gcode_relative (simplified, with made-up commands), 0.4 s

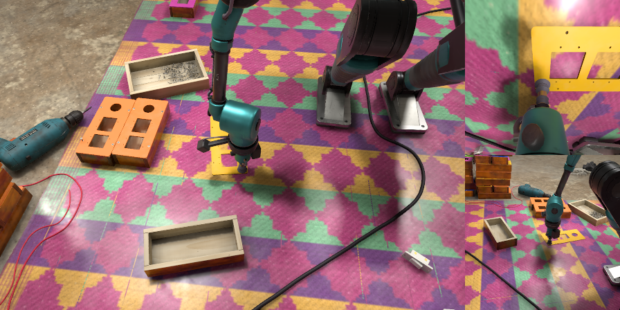R 264 -338 4, 1 0 -100, -92 -40 -1, 0. Camera 761 -303 723, -60 -7 -80, -11 99 -1

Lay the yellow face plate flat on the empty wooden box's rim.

G91 G1 X2.7 Y0.3 Z12.0 A0.0 B0.0 C0.5 S0.0
